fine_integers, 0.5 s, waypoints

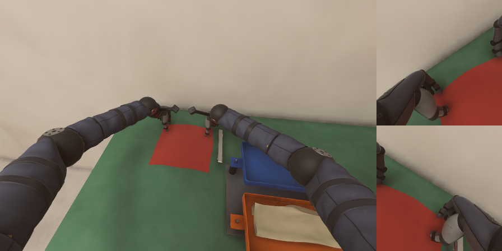R 714 -57 15, 2 13 -99, 99 -11 1, 24, tips 15 15 125, 15 64 127, 6 44 75, -10 40 66, -21 39 59. L 735 135 16, -1 -12 -99, -99 11 -1, 22, tips 15 -15 124, 15 -61 127, 6 -44 74, -10 -40 66, -21 -39 59. Base. Head 3 45. Camera 130 4 616, 71 4 -71, 5 -100 0
71362,-5684,1536,-22776,-20351,-1543,2434,1469,1477,12459,1485,6439,12662,623,4382,7451,-985,4001,6595,-2130,3862,5918,73535,13496,1554,20365,-22766,1304,2238,1479,-1495,12443,1533,-6074,12686,639,-4390,7392,-966,-4004,6584,-2124,-3941,5923,0,0,0,529,7845

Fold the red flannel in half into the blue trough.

71227,-5684,1094,-22763,-20318,-1437,271,1573,2994,12261,1733,4610,12175,622,4383,7152,-985,4002,6295,-2030,3862,5618,73411,13502,1108,20350,-22743,1222,0,1557,-3181,12241,1861,-4131,12152,638,-4390,7092,-966,-4004,6284,-2027,-3941,5612,-16,0,1,534,7845
